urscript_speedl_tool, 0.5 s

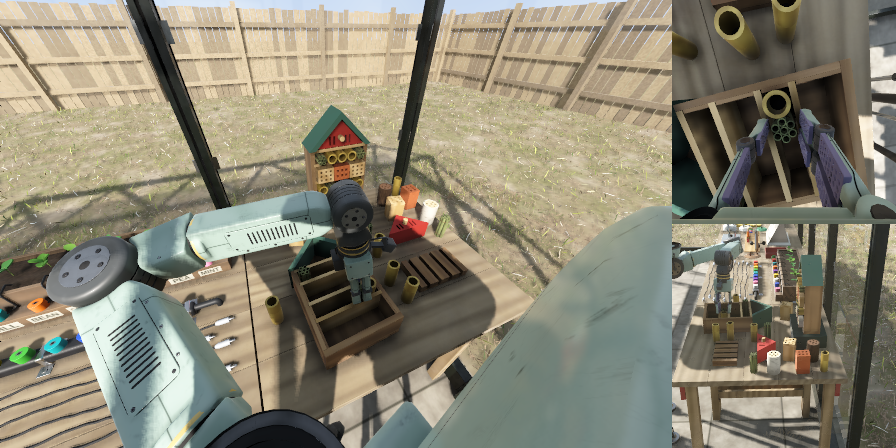R 54 465 311, 13 99 2, 19 0 -98, 39. Base. Camera 562, 0 65 76, 100 0 0

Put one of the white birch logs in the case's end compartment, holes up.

speedl(in_tool([-0.008, -0.028, -0.058, 0.00, 0.00, 0.06]), a=5)
rq_move(173)
set_base([0.000, 0.000, 0.000])
